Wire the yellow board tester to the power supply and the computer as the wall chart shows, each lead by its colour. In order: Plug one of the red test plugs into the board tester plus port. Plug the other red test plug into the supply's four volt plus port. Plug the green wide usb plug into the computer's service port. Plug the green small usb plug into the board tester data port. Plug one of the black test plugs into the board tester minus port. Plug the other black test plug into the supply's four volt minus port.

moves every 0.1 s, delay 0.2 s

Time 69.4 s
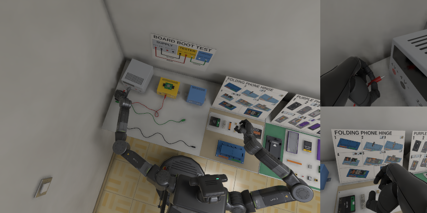C575 R631801299465587535572500570009t518530606i518564608m506543574r490540566l479539560e684758206 L428848371520587546592500460000t518464606i519445608m507454561r490457555l478457550e440803260

hold
L501498499
L502497500
hold
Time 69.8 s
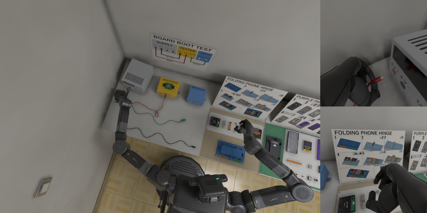C575 R631801299465587535572500570009t518530606i518564608m506543574r490540566l479539560e684758206 L428849371520587546592500460000t518464606i519445608m507455562r490457555l478458550e440803260

L502497500
L501498499
hold
hold
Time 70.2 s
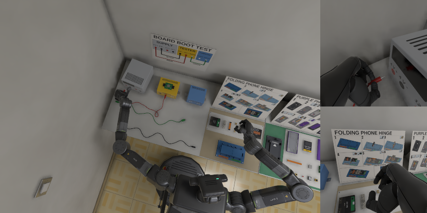C575 R631801299465587535572500570009t518530606i518564608m506543574r490540566l479539560e684758206 L428848372520587546592500460000t518464606i519445608m507455562r490457555l478458550e440803260

L500498501497500502500
L500497503494500503500
L501496506490499505500
L501496507488499506500
L502496508488499506500
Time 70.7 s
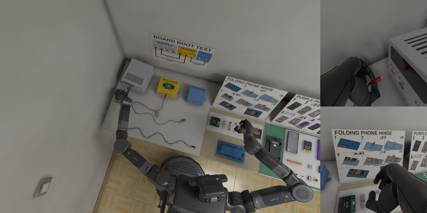C575 R631801299465587535572500570009t518530606i518564608m506543574r490540566l479539560e684758206 L428848373517590539592500461000t518464606i519445608m507455562r490457555l478458550e444803264

L502496508490499505500t501489494i502511493r500500501l501500501
L502497506493499503500
L502497504t501490495i501510494
hold
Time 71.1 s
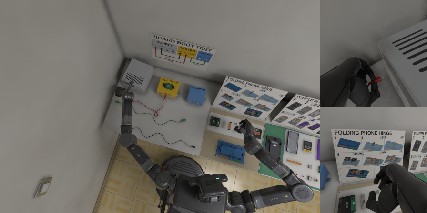C575 R631801299465587535572500570009t518530606i518564608m506543574r490540566l479539560e684758206 L428848375511596527592500462000t518465606i521445608m507455562r490457556l478458551e452802273

hold
hold
hold
L500499501
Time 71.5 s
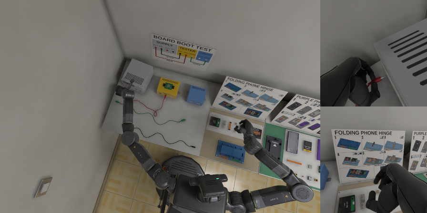C575 R631801299465587535572500570009t518530606i518564608m506543574r490540566l479539560e684758206 L428848376510596526592500462000t518464606i520445608m507455562r490457556l478458551e454802274

L500500503
L501500504
L503499504
L503498504
